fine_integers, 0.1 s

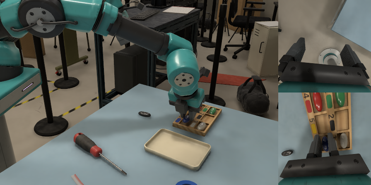R 829 -42 840, 14 39 -91, 94 -35 0, 19. L 554 271 979, 43 -3 -90, -5 -100 0, 94. Camera 834 -810 1289, -19 87 -45, 98 21 0
82919,-4172,84033,-23430,-16329,-4996,1884,55425,27149,97924,30483,-796,6926,9400

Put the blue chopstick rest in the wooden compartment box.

82897,-4311,83434,-23435,-16325,-5001,1404,55427,27159,97927,30484,-794,6926,9400
